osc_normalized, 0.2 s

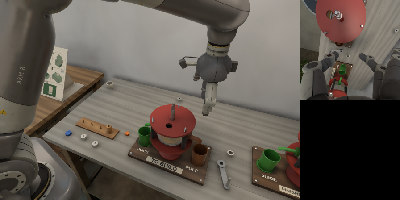R 587 -237 273, 1 2 -100, 87 49 2, 61, tips 0 -46 176, 30 123 158, 0 38 178, -30 124 157. Base. Camera 98 -404 658, 60 51 -61, 63 -77 -3

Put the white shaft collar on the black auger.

[0.148, -0.256, -0.214, 0.005, -0.017, 0.000, 0.45, 0.000, 0.038, 0.000, 0.000, 0.000, 0.000, 0.000, -0.020, 0.000, 0.000, 0.000, 0.000, 0.000, 0.000, 0.000]
